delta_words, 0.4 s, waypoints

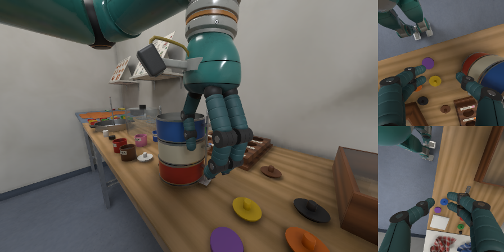R 336 -53 -179, 0 100 -1, 53 1 85, 24, tips 0 -21 145, 12 20 146, -12 20 147. L 21 85 175, -3 100 3, -43 -4 90, 58, tips 0 38 146, 12 -37 146, -12 -37 146. Base. Head 46 14. Camera 230, 0 25 97, 100 0 0

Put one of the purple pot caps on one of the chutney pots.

R right 0 open 1t500500500i500501500m500500500 L right 31 down 97 near 32 tipnear 1 cw 17 tipright 1 open 1t500500500i500500500m500500500 E500500
